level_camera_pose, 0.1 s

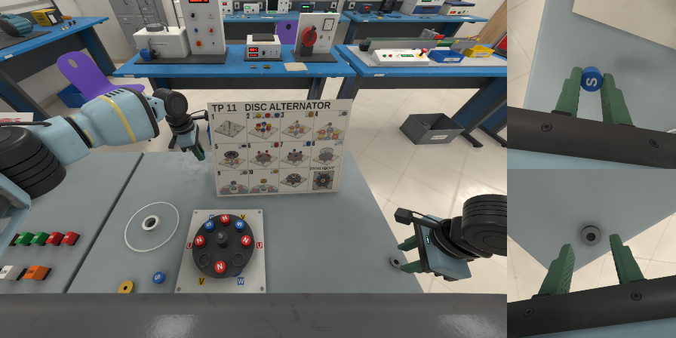R 379 470 108, 0 100 0, 38 0 92, 42. L -194 452 451, 16 99 4, 14 1 -99, 23. Base. Head 0 50. Camera 518, 0 77 64, 100 0 0
R595617277500600500538500592042 L451613363516599504514501401023 B500500500 E500500

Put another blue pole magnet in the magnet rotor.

L450610351517598503516500401014
